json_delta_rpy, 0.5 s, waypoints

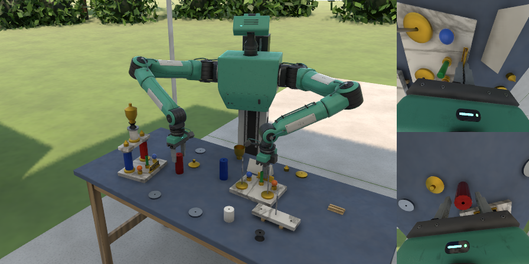R 570 -233 88, 0 0 -100, 97 -26 0, 60. L 555 181 48, 0 0 -100, -95 32 0, 3. Base. Camera 1886 343 869, -86 -31 -42, -33 95 -3

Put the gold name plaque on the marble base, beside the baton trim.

{"right": {"position": {"x": 0.2, "y": 0.0, "z": -9.0}, "rotation": {"roll": 0.1, "pitch": -0.1, "yaw": 0.0}}, "left": {"position": {"x": -0.1, "y": 0.1, "z": -0.4}, "grip": 0.00}}
